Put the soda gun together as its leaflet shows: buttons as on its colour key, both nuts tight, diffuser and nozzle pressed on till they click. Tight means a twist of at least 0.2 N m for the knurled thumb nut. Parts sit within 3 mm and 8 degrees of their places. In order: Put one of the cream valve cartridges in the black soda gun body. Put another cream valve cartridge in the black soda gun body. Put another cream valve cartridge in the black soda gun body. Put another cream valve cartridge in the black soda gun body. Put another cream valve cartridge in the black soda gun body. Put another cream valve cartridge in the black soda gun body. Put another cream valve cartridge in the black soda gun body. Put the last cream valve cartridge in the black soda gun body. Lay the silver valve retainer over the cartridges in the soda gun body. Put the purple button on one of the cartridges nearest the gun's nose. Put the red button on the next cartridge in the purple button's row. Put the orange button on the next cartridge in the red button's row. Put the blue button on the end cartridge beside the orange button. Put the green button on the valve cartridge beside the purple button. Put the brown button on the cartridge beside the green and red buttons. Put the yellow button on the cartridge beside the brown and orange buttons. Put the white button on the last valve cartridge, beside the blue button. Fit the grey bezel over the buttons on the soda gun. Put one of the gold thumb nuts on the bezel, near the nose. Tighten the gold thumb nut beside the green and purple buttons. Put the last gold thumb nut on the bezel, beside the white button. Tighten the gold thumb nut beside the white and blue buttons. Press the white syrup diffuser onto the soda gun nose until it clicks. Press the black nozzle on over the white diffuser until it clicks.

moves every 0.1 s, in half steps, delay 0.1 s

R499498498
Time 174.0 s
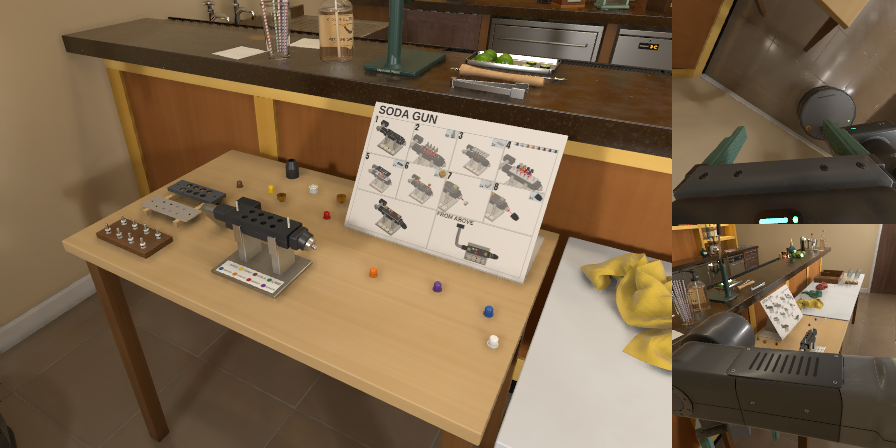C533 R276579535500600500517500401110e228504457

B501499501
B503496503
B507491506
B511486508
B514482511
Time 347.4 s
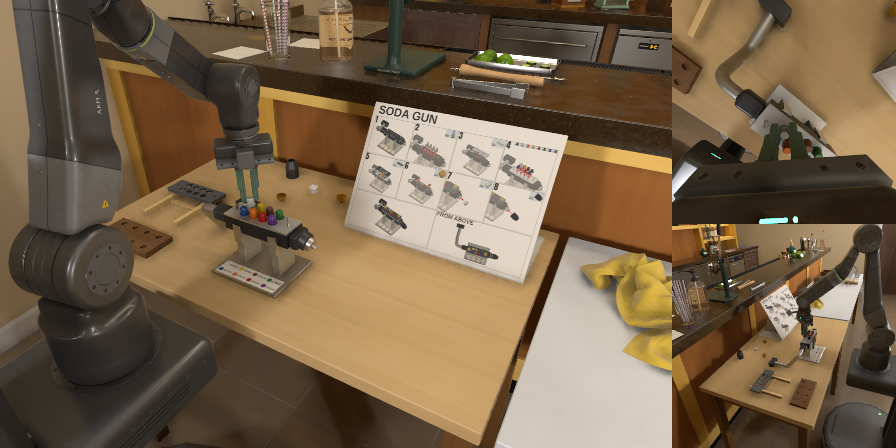C533 R456629465500600500597500525013e419503413

R499508498
R498508499
hold
hold
hold
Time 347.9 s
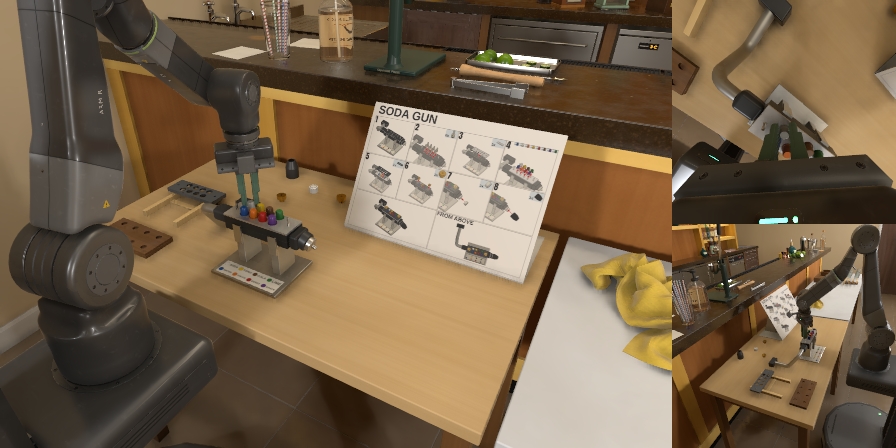C533 R456631465500600500597500525013e420503414

hold
hold
R501500498
hold
hold
hold
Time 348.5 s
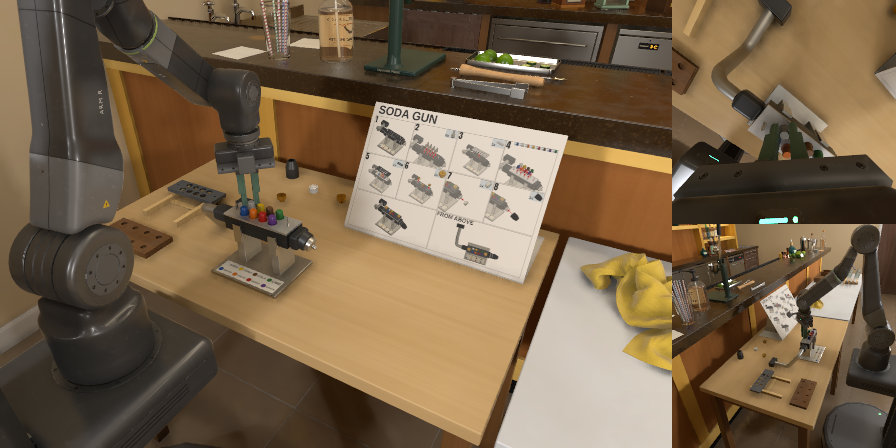C533 R456631465500600500597500525013e420503414

R501500498500500500510
R501500498500500500509
hold
hold
R498494499
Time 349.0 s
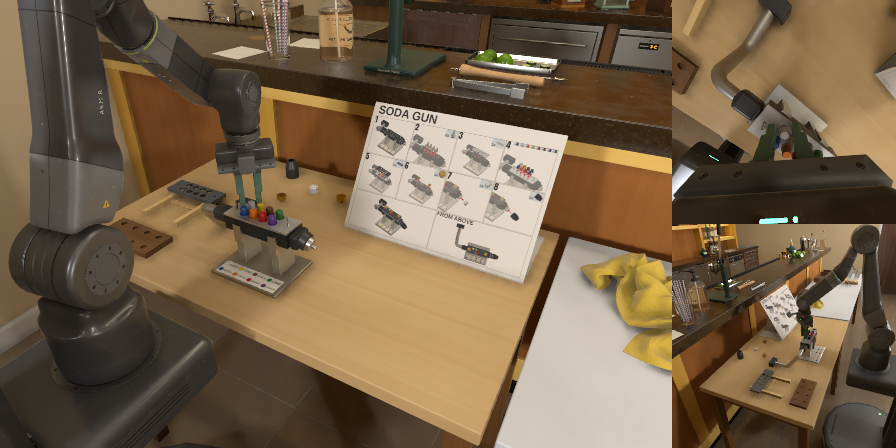C533 R456631465500600500597500525022e420503415

R498482499
R501480498
R501488498
hold
hold
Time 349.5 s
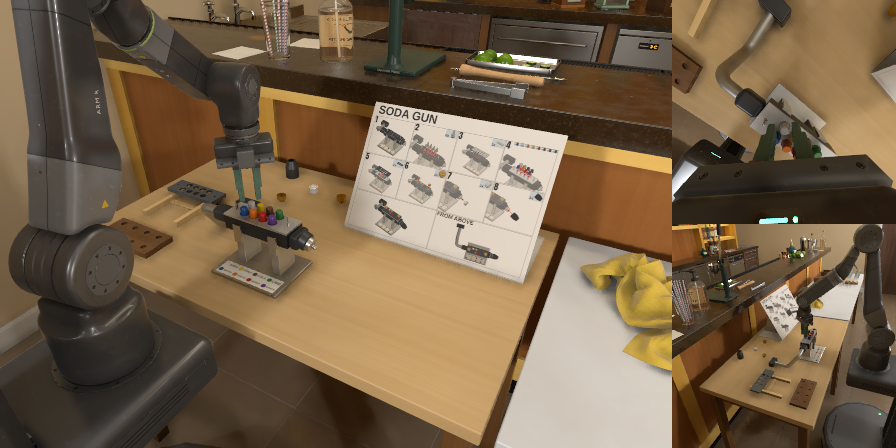C533 R456628465500600500597500525022e419503412

hold
R490494512500494500540
R478490527500486500540
R462498545500484500540
R451510561500482500540
R444514571500480500540
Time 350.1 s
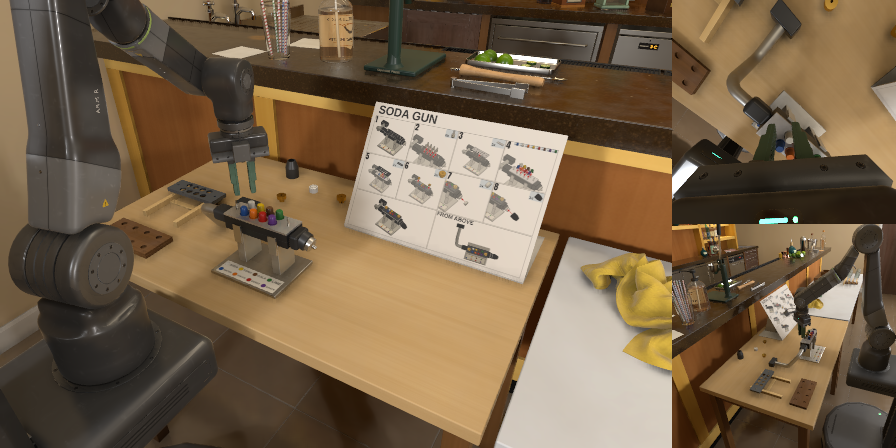C533 R452627471500600500595500532024e418503415

R439516576500478500523
R438516578502476501500
R438516578502476501500
R439516576502476501500
R439516576502476501500
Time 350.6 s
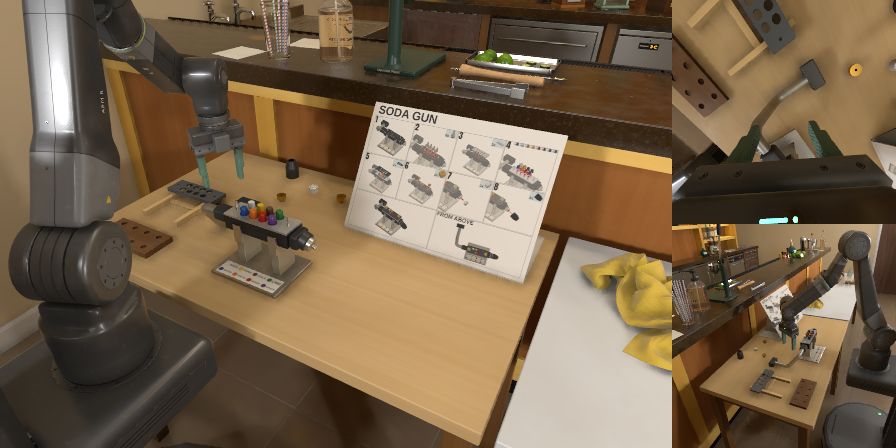C533 R435632492501600500586500552069e413509429

R438516578499476502500
R438516578499476502500
R439518576502478501500
R441520575502478501500
R445532569502474501500
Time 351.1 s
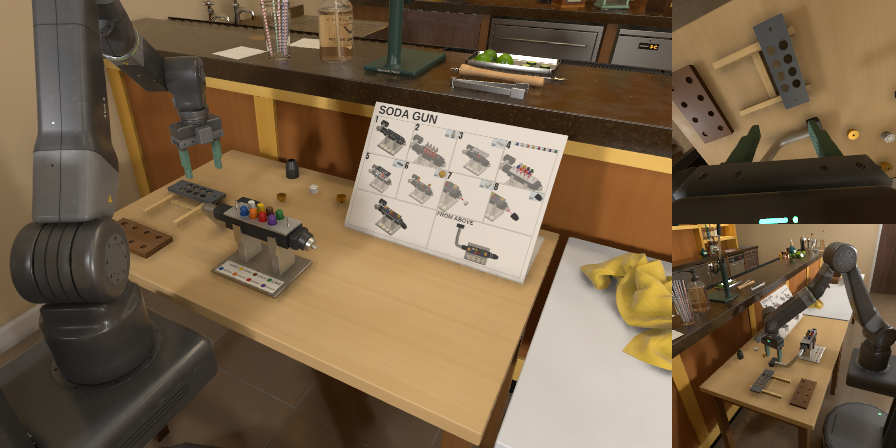C533 R418637514500600499572500570069e405517445

R451548561502472501500
R467558543502476501500
R483560522502480501500
R494548507502486501500
R498534499502492501500
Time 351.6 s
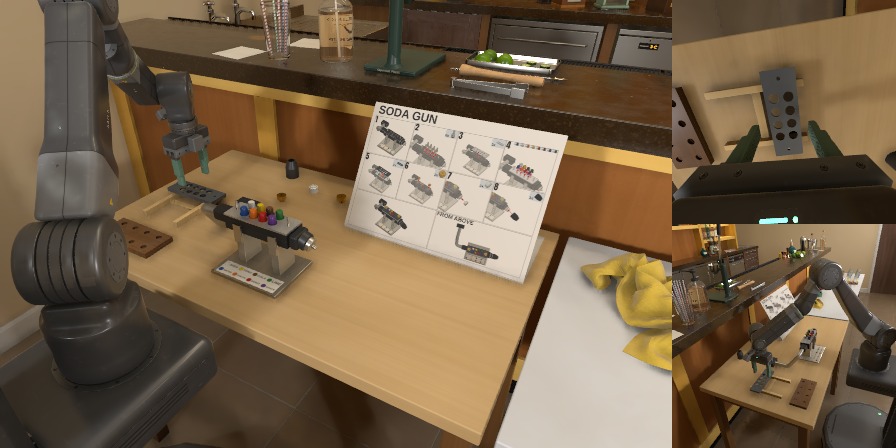C533 R407650529501600500554500584069e399530459

R501516498
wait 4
R501498496
hold
hold
hold
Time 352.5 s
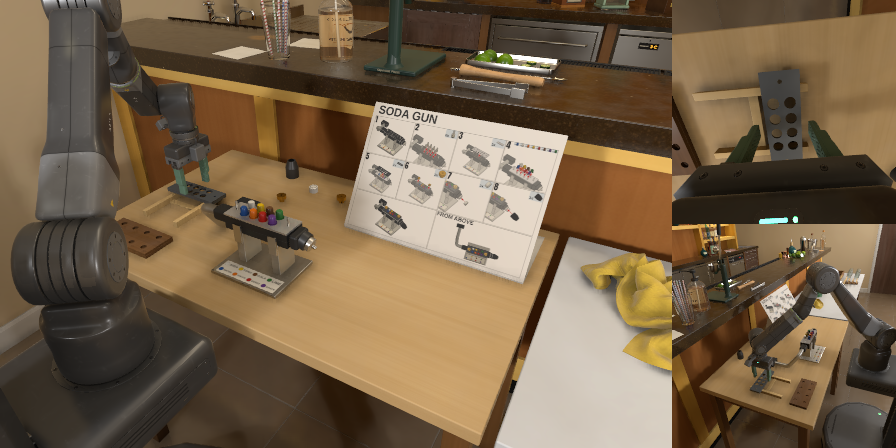C533 R407655529500600500551499586069e399532462

R501504496
R501510496
R501514496
R501514498
R501510498
R501506498
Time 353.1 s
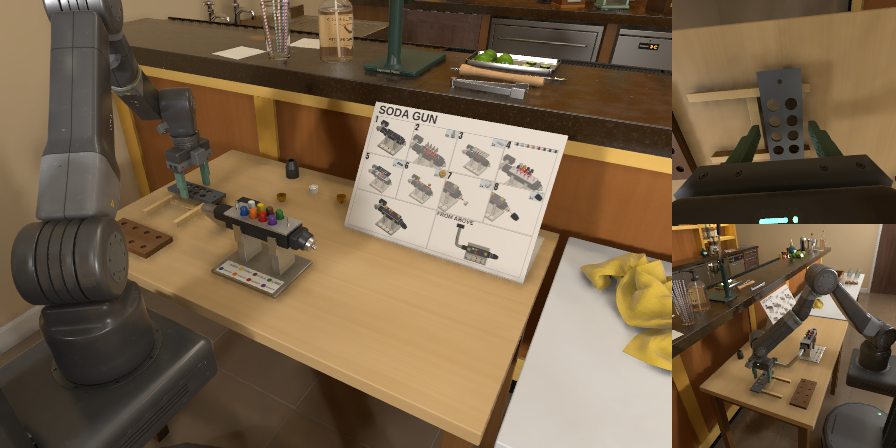C533 R407658529500600500551499586069e399534463

hold
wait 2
R501498498500500500460
R501498498500500500460
R501498498500500500460
hold
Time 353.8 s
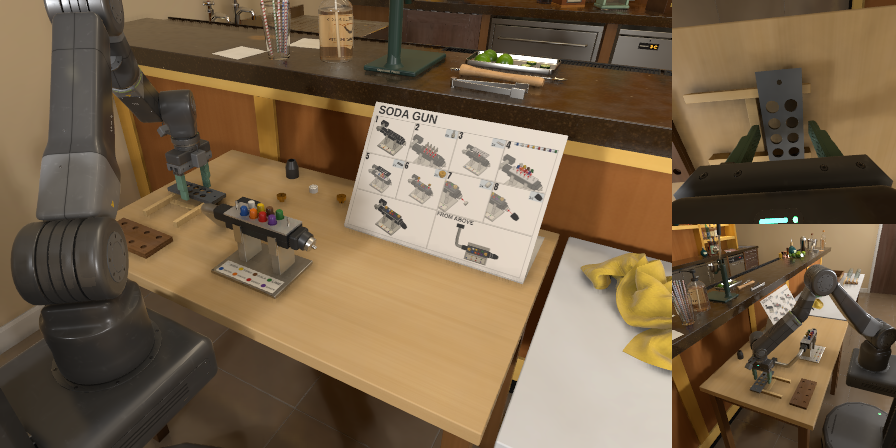C533 R407659529500600500551500586065e399534463

R501498498500500500460
R501498498500500500490
R501488496500500500490
R501470496500500500490
R504444495
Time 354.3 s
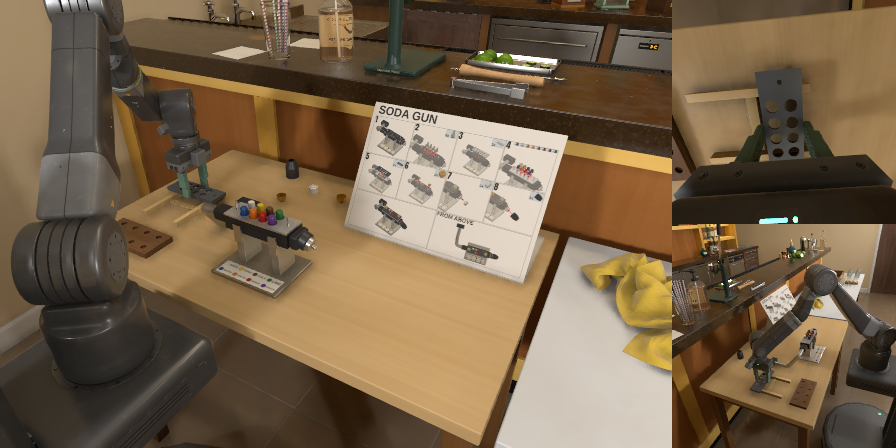C533 R407657528500600500551500586054e399534463

R507422491
R514410481
R523406469
R534414456
R544426442
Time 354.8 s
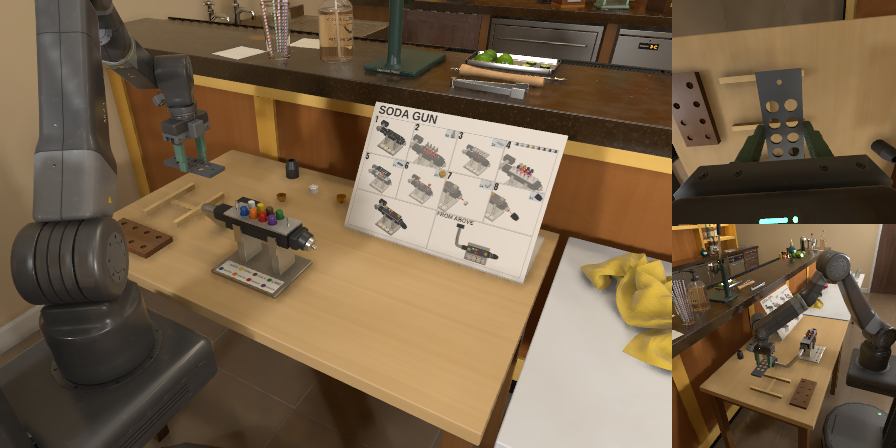C533 R411635524500600501551499586054e401522451

R551442431
R557458423
R562474420
R563486416
R563492416
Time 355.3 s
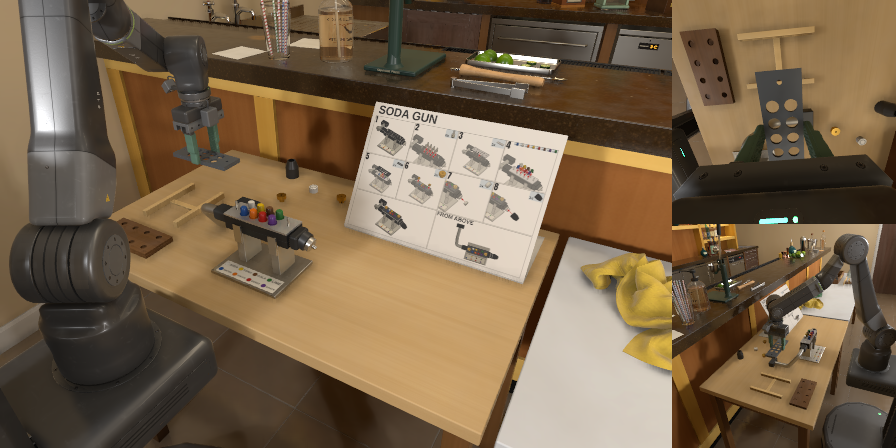C533 R426624504500600500551500586054e408510433

R563496416
R563498416
R563500416
R565498417
R565498417
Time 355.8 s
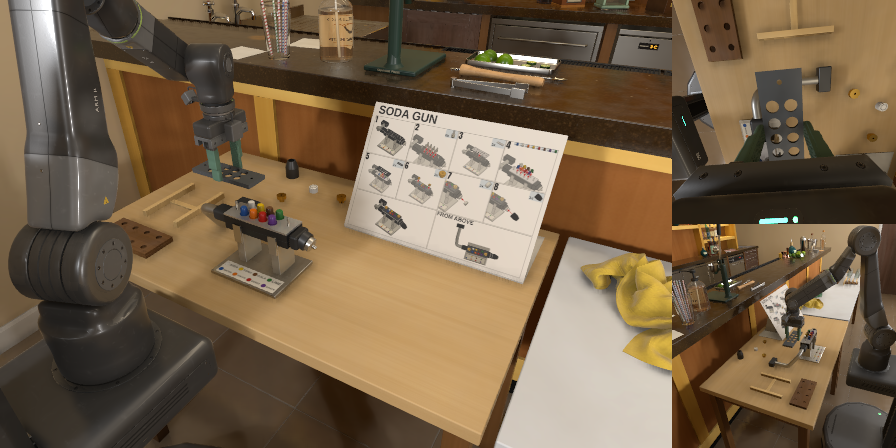C533 R443623481500600500551500586054e414504418

R563500416
R561500418
R556502427
R546506440
R530512461
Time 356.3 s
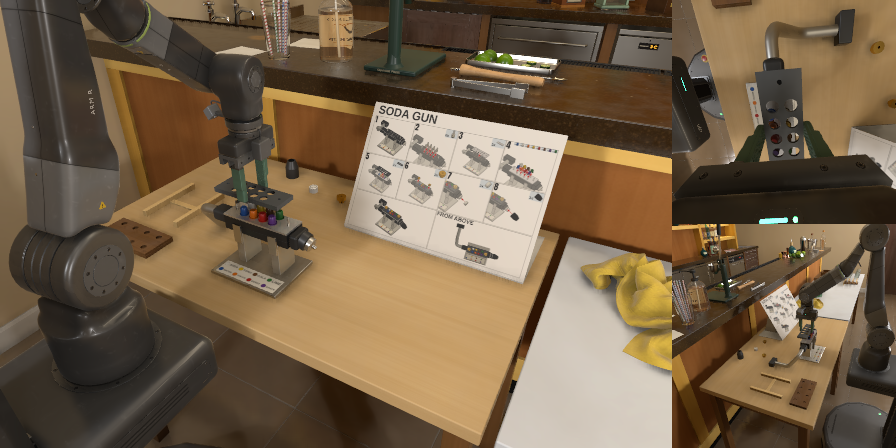C533 R460624460500600501551500586054e418501407

R514518481
R504516495
R501508498
R500502500
hold
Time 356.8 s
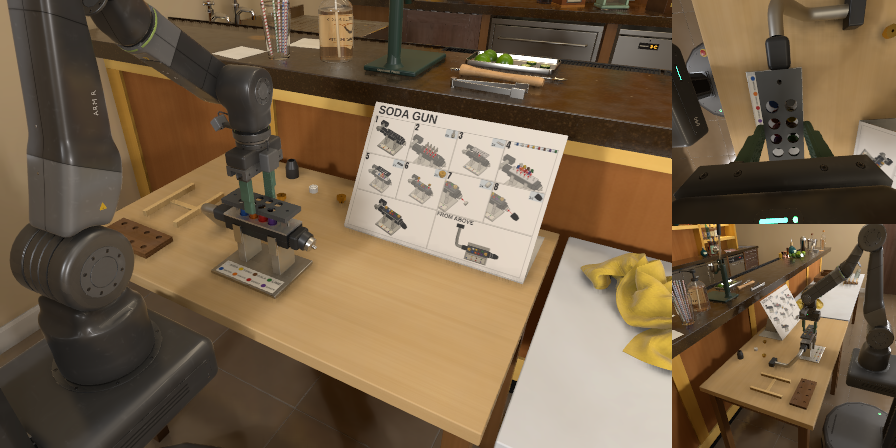C533 R463627456500600500551500586054e420502407

hold
hold
hold
R498500499
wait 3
R500502500
R500504500
R500504500
R499506498
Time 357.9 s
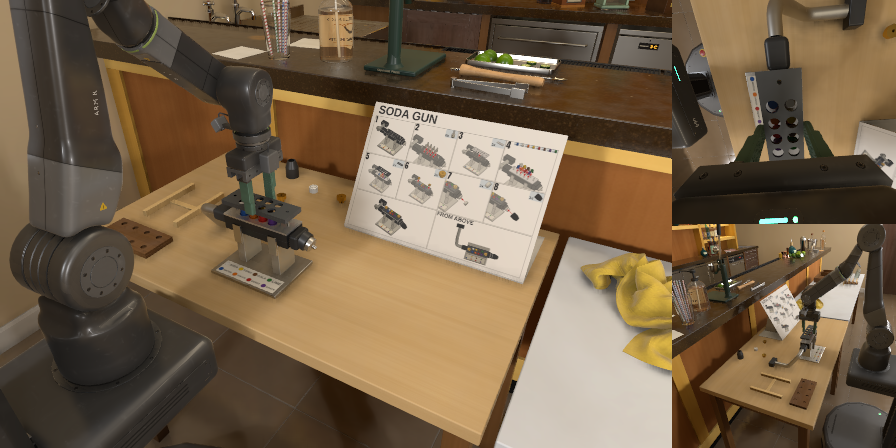C533 R463628456500600500551500586054e421502408

R499508498
R500510500
R500510500
R501510498
R501508498
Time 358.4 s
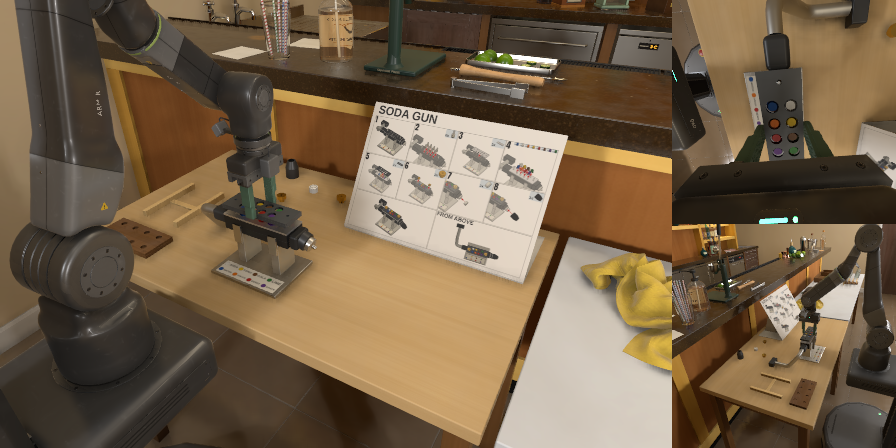C533 R463630456500600500551500586054e422502410

R500508500
R498508499
R498508499
R500506500
hold
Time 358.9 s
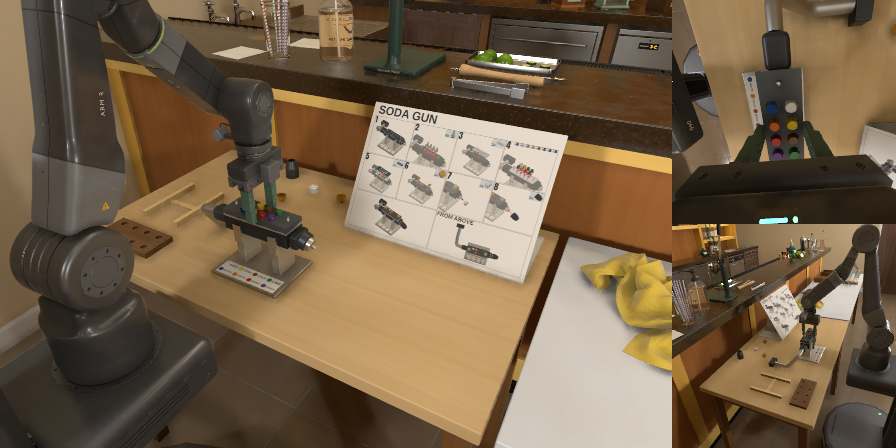C533 R463633456500600500551500586054e423503412

R499500498
hold
hold
hold
R500500500500500500510
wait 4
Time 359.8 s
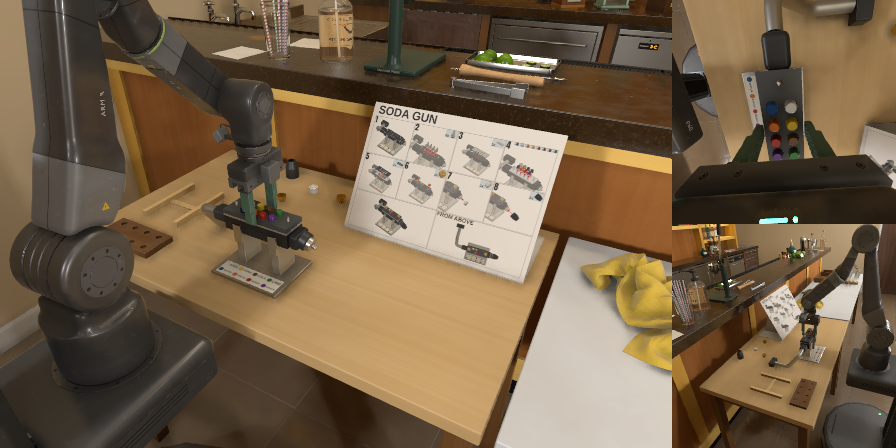C533 R463633456500600500551500586064e423503412

hold
R499494498
R499486498
R500480500
R500480500
R500484500
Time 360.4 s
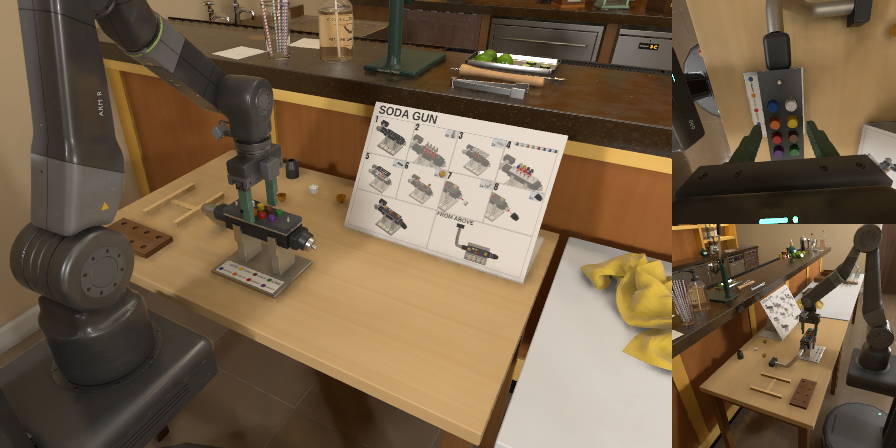C533 R463631456500600500551500586064e422503411

hold
hold
R499500498
hold
R499494502500506500471
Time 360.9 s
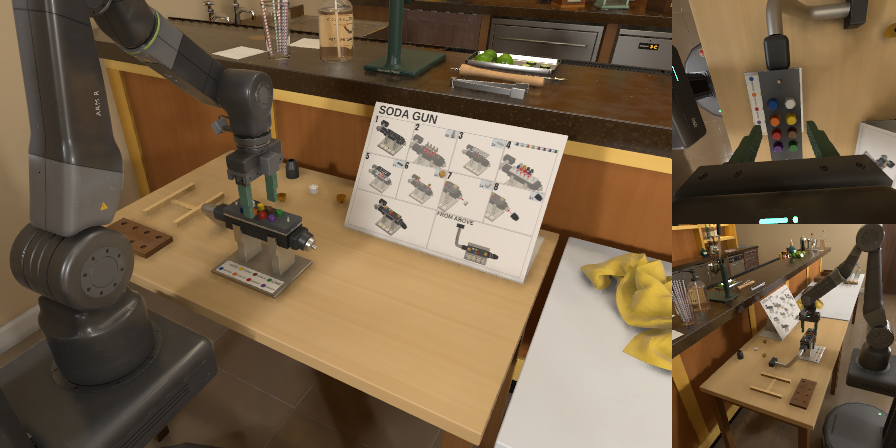C533 R463629456500600500551500586064e421502409

R498484506500518500500
R499480512500528500500
R497484524500534500500
R498494537500536500500
R497506547499536502500
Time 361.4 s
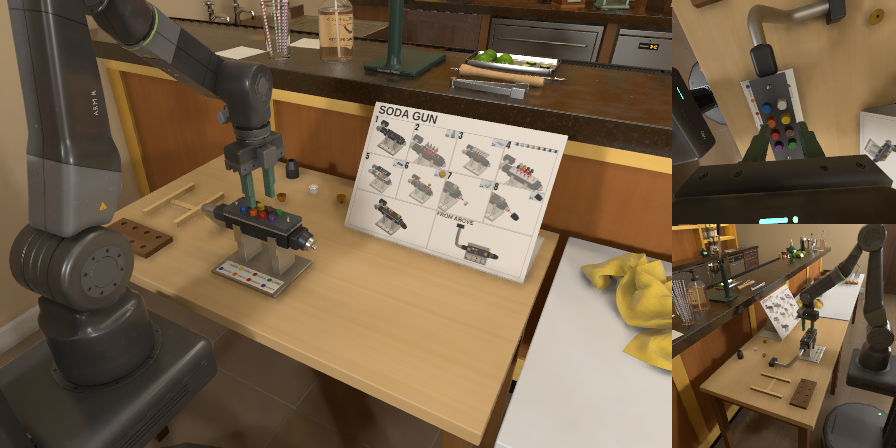C533 R463625459501600500567500575035e420502409

R496512549500536500500
R497514547500536500500
R499512541502536501500
R502510538502536501500
R505508535500536500500
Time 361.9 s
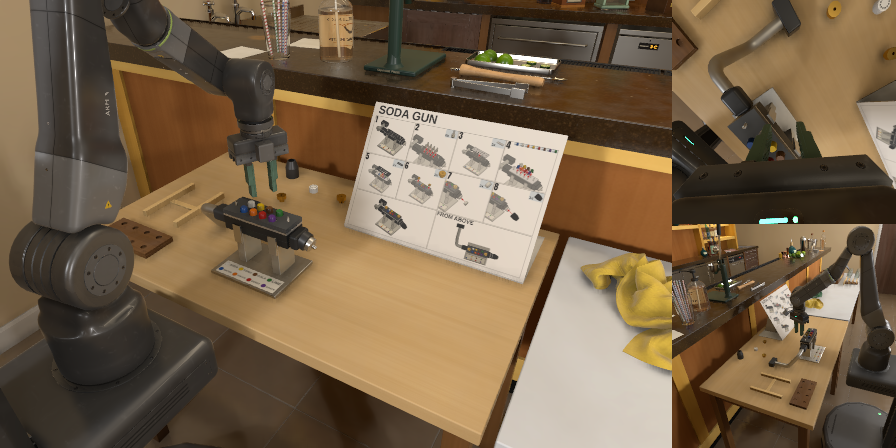C533 R462628472500600500588500547035e423505419

R509508536500536500500
R514508537502536501500
R517510536500536500500
R521508537500536500500
R524508540500536500500
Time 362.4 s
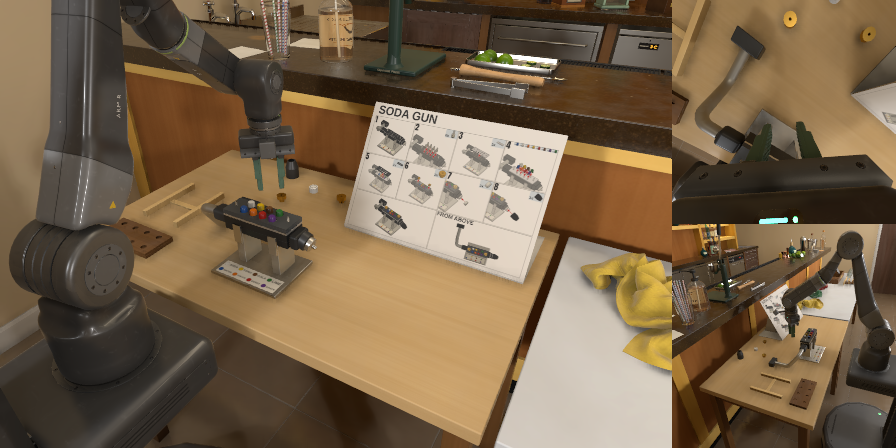C533 R465631483500600500599500514035e426509428

R528510539500536500500
R530510540501536498500
R534508541502536499500
R540508543502536501500
R542508543500536500500
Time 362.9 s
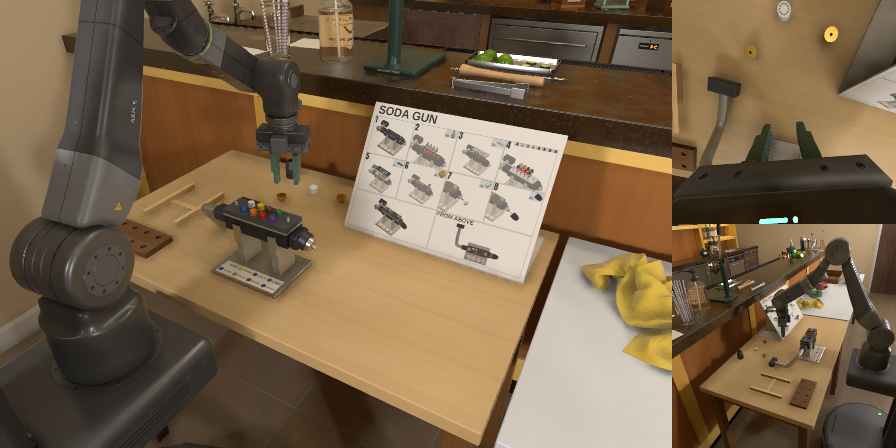C533 R473634494500600500598500479035e431515437

R544508544500534500500
R543506539500534500500
R541506537502536499500
R538506534502536499500
R536506533500536500500
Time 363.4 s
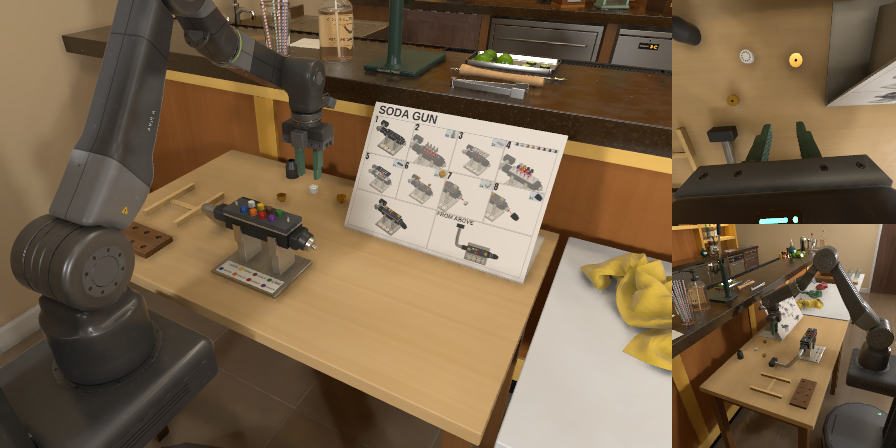C533 R485636506500600500585500448035e439524446

R536508533500536500500
R536510533501536498500
R534512528501536498500
R530516527500536500500
R524520524502536501500
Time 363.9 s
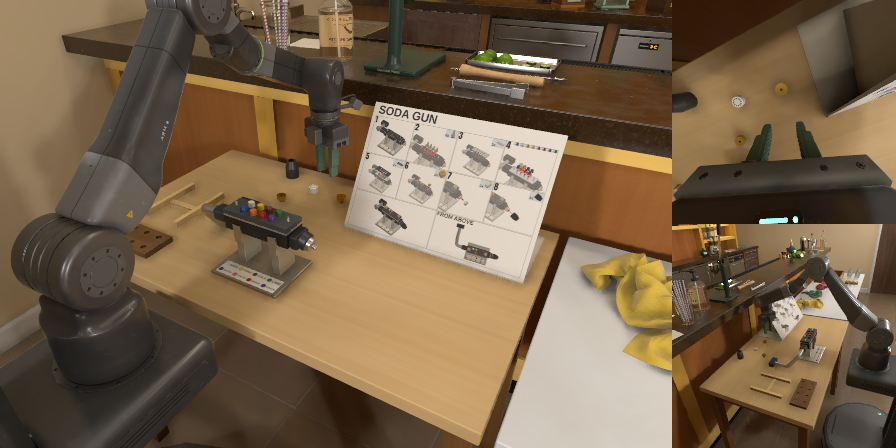C533 R495639515500600500562500422035e445533454

R521524521502536501500
R518526516500536500500
R517532513501536498500
R512538510501536498500
R509540507500536500500
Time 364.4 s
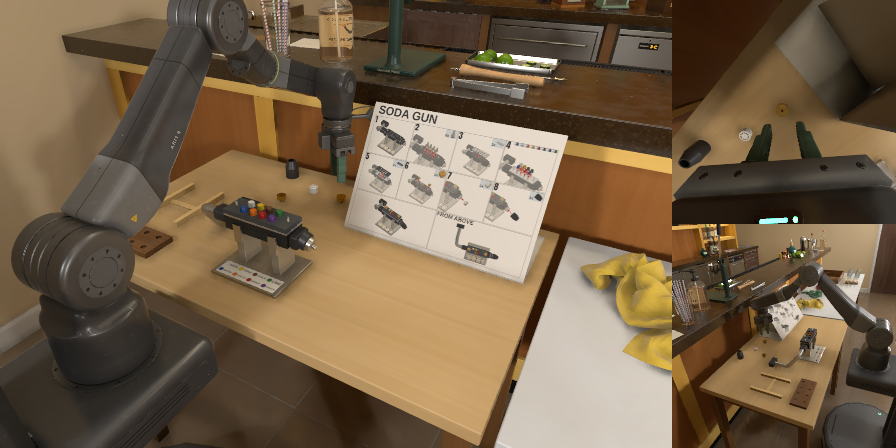C533 R501647521500600500531500405035e450541460

R505540504500532500500
R502536501502522501500
R498524499502512501500
hold
R499500498
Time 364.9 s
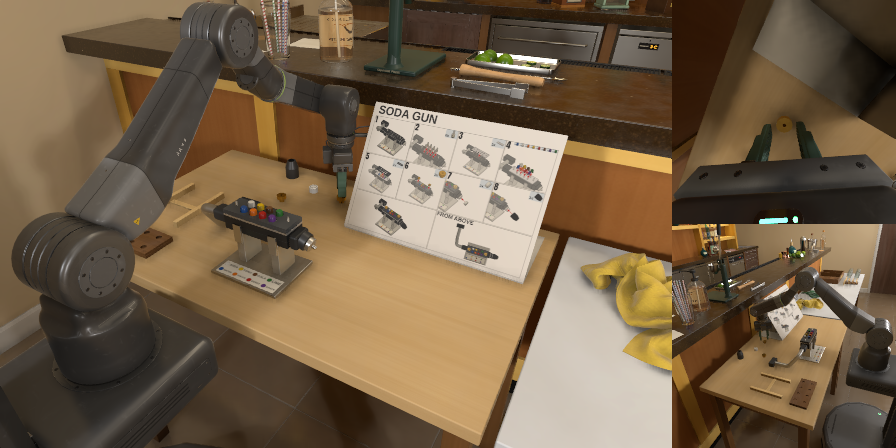C533 R503657522499600500507500400035e452547463

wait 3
R498498499
hold
hold
R499498498
hold
hold
R499504498
R499512498
R501514498
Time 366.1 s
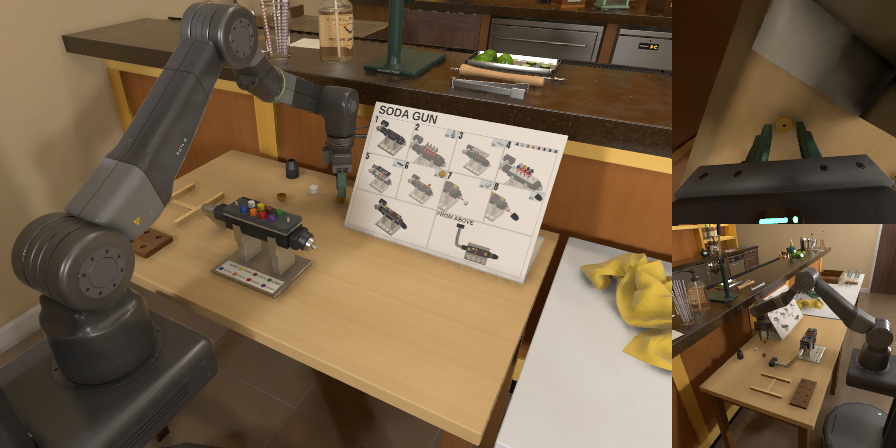C533 R503657522500600500507500400035e452547463

R501512498
R499510498
R499506498
R498502499
hold
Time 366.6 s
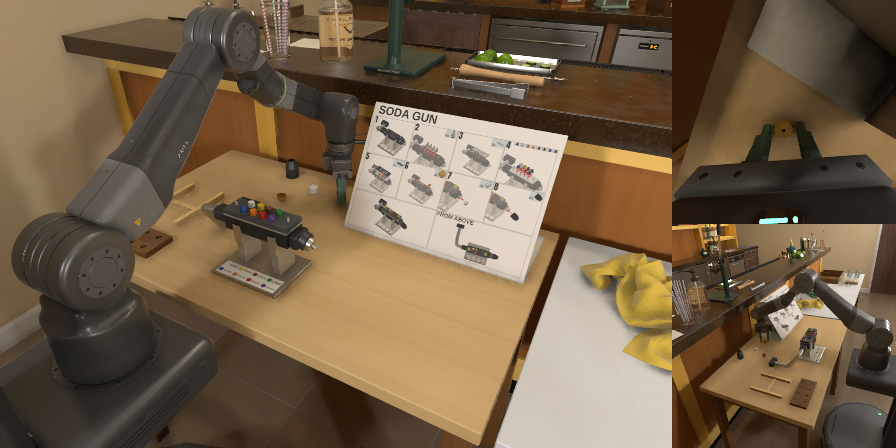C533 R503661522500600500507500400035e453549464

hold
hold
R501498498501500498466
hold
R499498498500500500500
hold
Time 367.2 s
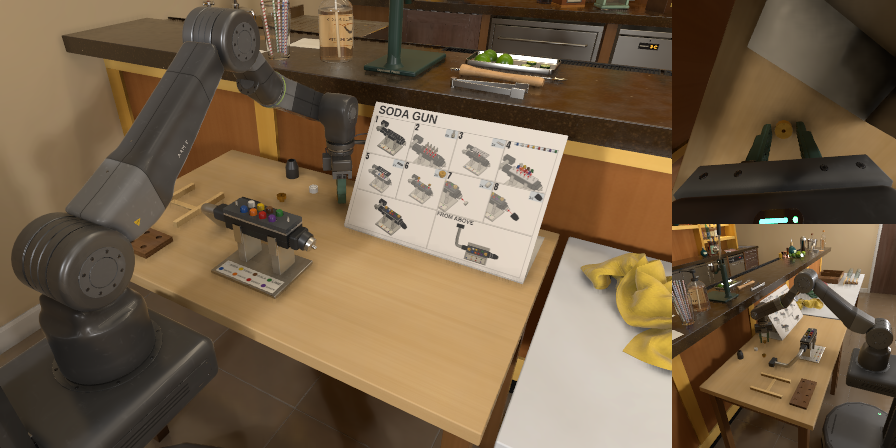C533 R503661522500600500507500400027e453549464

hold
hold
R498488499500496500500
R499468498500490500500
R495446495500482500500
R493430490500472500500
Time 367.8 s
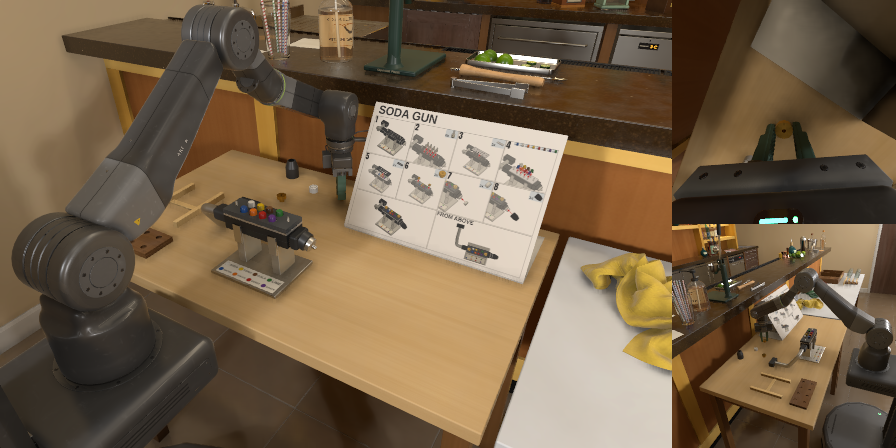C533 R503658522500600500510500401024e452547463

R486424484500466500500
R480430476500464500500
R474438468500464500500
R468444460500464500500
R462452452498464499500
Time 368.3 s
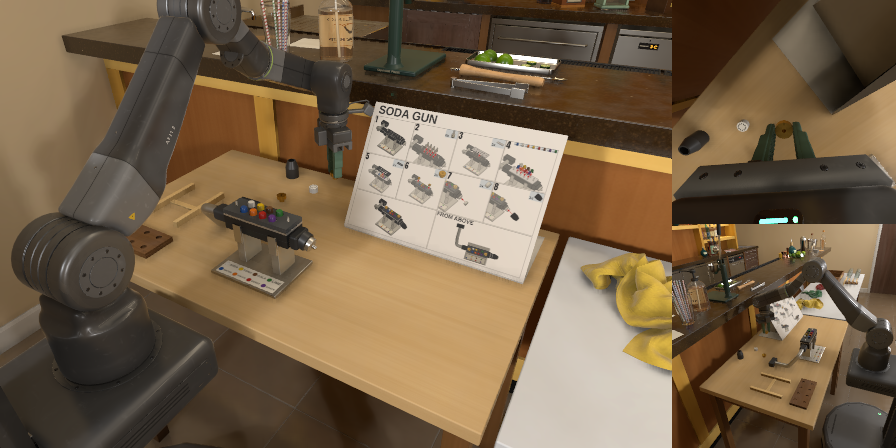C533 R498640517500600501540500409024e447534455

R456462444498464499500
R451468438499464502500
R445472432499464502500
R442476425500464500500
R444476419500464500500
